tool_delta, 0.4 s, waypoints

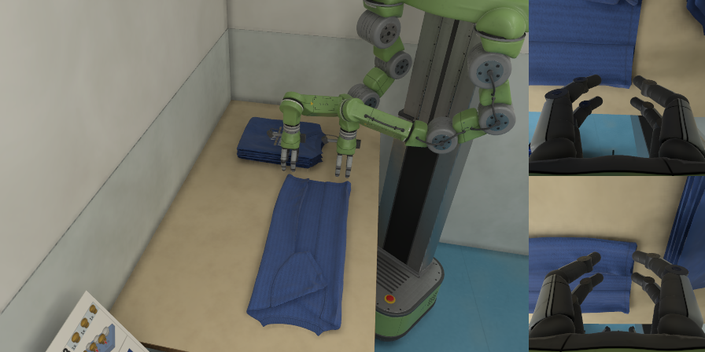R 105 1024 1409, 0 100 0, 19 0 98, 44, tips 18 -30 147, 18 30 146, -18 30 146, -18 -30 146. L 302 1023 1372, 0 100 0, 19 0 98, 44, tips 18 30 147, 18 -30 146, -18 -30 146, -18 30 147. Base. Camera 1130, 0 61 79, 100 -1 0

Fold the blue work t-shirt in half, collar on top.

R484502580500500500501t500500500i500500500m500500500r500500500 L502500580500500500501t500500500i500500500m500500500r500500500 B500500500
